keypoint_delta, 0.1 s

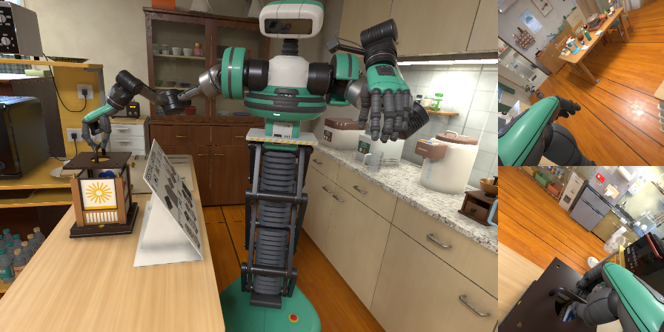R -466 246 869, 2 100 -1, -98 1 -21, 8, tips 15 36 124, 24 59 126, 6 59 125, -10 42 57, -22 41 52. L 262 99 587, 0 100 0, 10 0 99, 96, tips 15 12 123, 21 -106 124, 4 -106 125, -13 -107 122, -28 -104 102. Base. Camera 1367, 2 32 95, 100 -6 0

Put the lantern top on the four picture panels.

R501503499492501499507501502t501508498i499496499m500497499r500500500l501499501 L500500500 B500500500
